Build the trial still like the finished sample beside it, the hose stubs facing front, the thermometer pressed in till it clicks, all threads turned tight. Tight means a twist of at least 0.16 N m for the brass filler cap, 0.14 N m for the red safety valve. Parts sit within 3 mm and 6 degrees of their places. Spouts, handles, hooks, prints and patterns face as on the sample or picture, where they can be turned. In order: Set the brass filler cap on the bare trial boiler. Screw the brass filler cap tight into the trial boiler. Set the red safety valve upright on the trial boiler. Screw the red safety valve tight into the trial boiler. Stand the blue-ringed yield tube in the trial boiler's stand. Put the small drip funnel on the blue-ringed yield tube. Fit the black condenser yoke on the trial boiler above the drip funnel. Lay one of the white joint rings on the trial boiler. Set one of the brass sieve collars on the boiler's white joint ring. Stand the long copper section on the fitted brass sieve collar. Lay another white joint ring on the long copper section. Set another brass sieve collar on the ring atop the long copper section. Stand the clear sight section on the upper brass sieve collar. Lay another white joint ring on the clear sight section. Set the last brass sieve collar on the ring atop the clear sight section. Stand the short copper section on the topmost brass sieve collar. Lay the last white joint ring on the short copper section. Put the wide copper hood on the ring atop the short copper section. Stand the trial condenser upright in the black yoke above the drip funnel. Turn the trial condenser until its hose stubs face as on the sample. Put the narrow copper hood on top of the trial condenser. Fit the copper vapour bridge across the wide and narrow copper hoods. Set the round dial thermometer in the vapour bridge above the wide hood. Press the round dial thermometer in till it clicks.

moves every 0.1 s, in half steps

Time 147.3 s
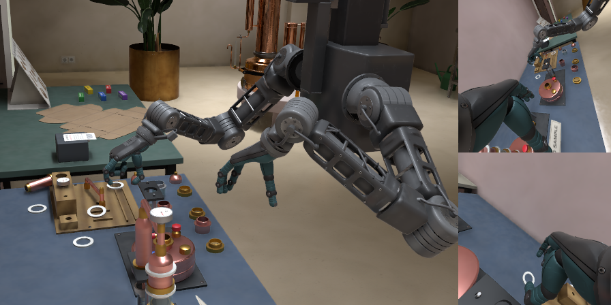C520 R429667623491599490415487450037t515511613i515583615m506543574r490540566e503652712 L517630538499600500582500442096t515512623i521394624m504394625r487393622e609631510

R408572489508466496500
R420588495508464496500
R432600500508464498500
R444608504508464498500
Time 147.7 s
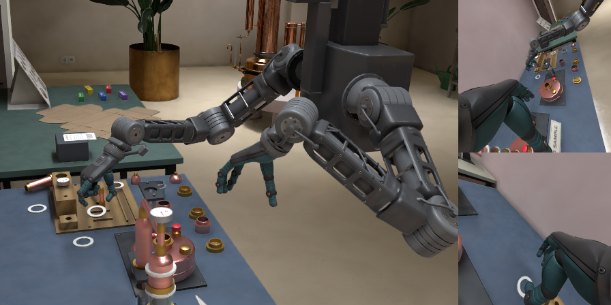C520 R413683622496600494429493430037t515511613i515583615m506543574r490540566e495646705 L517630538499600500582500442096t515512623i521394624m504394625r487393622e609631510

R452608508508466496500
R458602514508470496500
R466580513506476498500
R478556513504484500500
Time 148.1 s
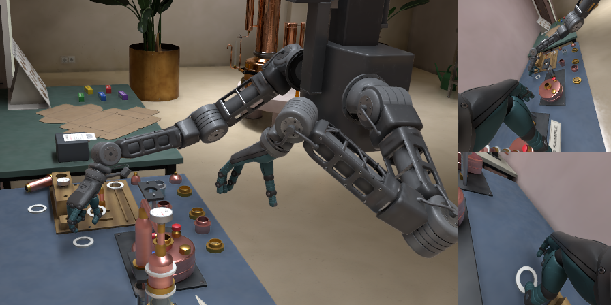C520 R404703624500600499446499416037t515511613i515583615m506543574r490540566e490641693 L517630538499600499582500442096t515512623i521394624m504394625r487393622e609631510

R488532508502492500500
hold
hold
hold
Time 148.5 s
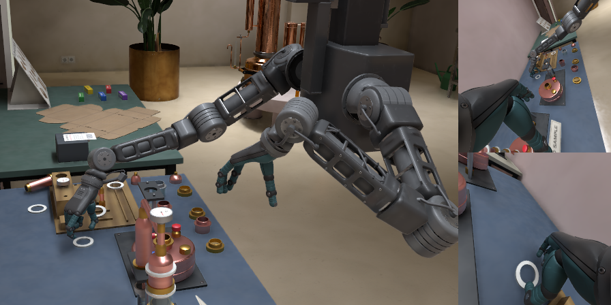C520 R403707625500600500449500414037t515511613i515583615m506543574r490540566e489639690 L517630538499600500582500442096t515512623i521394624m504394625r487393622e609631510

R500508502504500504500
R500518502508500504500
R500526500508500504500
R500528498506500504500
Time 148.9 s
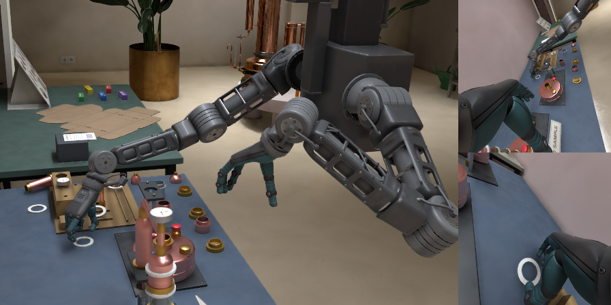C520 R402710626498600504449502414037t515511613i515583615m506543574r490540566e489639688 L517630538499600500582500442096t515512623i521394624m504394625r487393622e609631510

R500526500
R500522500
R500512500
hold
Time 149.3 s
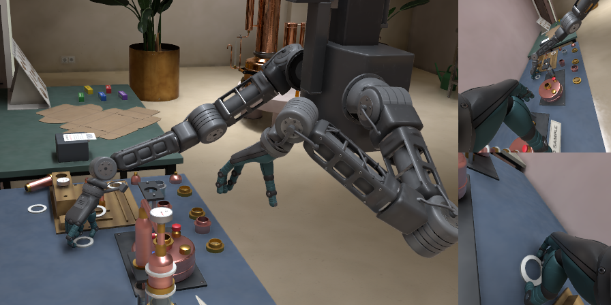C520 R402714625497600505449503414037t515511613i515582614m506543574r490540566e489638685 L517630538499600500582500442096t515512623i521394624m504394625r487393622e609631510

hold
Ri501502500
Rt500504495i501496493
R502508502t501505493
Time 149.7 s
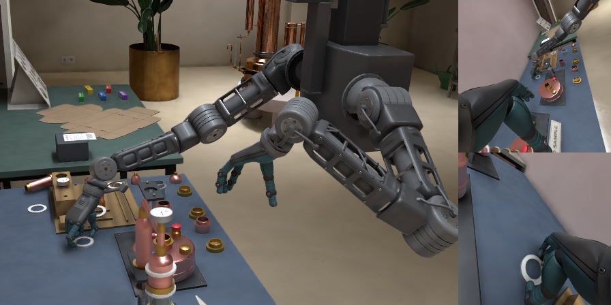C520 R402715626497600505449503414034t515513611i516579610m506543574r490540566e489639686 L517630538499600500582500442096t515512623i521394624m504394625r487393622e609631510

R500510500t501505494i501496495
R500508500t500502501i500497501
Rt499504502i501493501m500500498r500500498
R502504502t499505502m500500497r500500497
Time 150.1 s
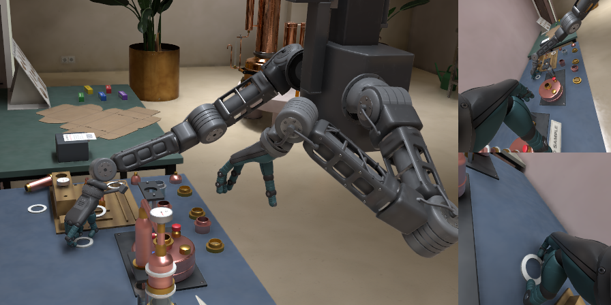C520 R402715625497600505449502414033t516513610i516579609m506543573r490540565e489638685 L517630538499600500582500442096t515512623i521394624m504394625r487393622e609631510

R504504504t500506499i501495498m500500497r500500497
R504500504t500506498i501494497m500500498r500501498
R502494502
R500478500t500508498i501493498m500500498r500501498
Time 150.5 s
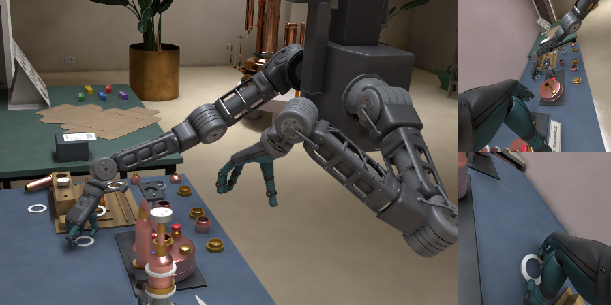C520 R403714626497600505449503414033t516513609i516579608m506543570r490541563e489639685 L517630538500600500582500442096t515512623i521394624m504394625r487393622e609632510

R500466500
R500464502t500509498i501492498
R500470500
R500482500t501511498i501490497m500501498r500500499
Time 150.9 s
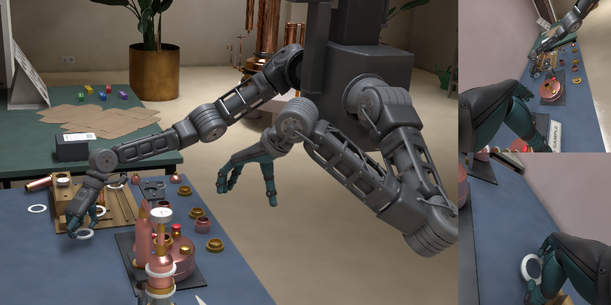C520 R402708626497600505449503414033t515513609i516579608m506543569r490541561e489639690 L517630538499600500582500442096t515512623i521394624m504394625r487393622e609631510

hold
Rt501512497i501489497r500500498
hold
R502498498t501514497i502488496m500500499
R508494494
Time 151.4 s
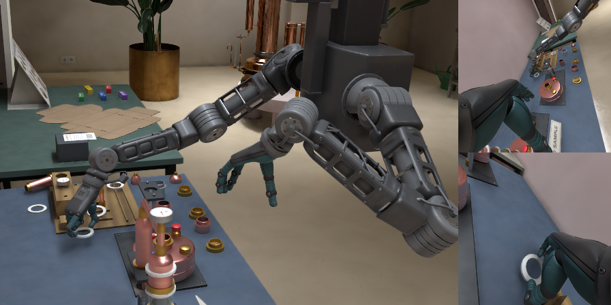C520 R403707625497600505449503414033t515514609i516579608m506544567r490541559e489639690 L517630538499600500582500442096t515512623i521394624m504394625r487393622e609631510

R518488487500502500500t501515497i502486496m500500498r500501499
R533476473502506500500
R544462456500508500500t502517496i502485495r500501499
R554450440500510500500
